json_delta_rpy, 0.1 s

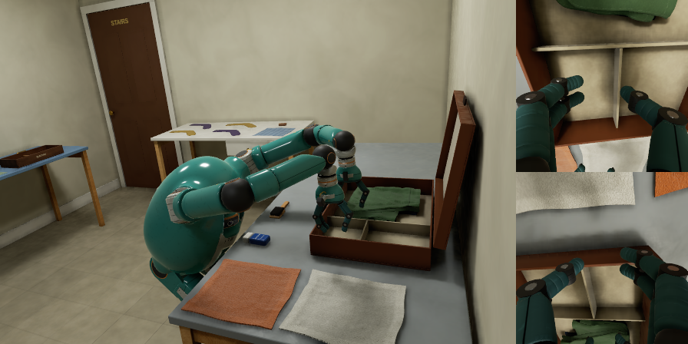R 583 -101 934, 10 -1 -99, -99 4 -10, 45, tips 0 -32 145, 12 31 147, -12 31 147. L 597 96 932, 10 0 -99, 99 -6 10, 46, tips 0 32 145, 12 -31 147, -12 -30 146. Base. Camera 892 -1166 1506, -44 84 -31, 90 43 -10

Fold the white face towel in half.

{"base": {"forward": 0.7, "left": -15.5, "turn_left": 0.0}}
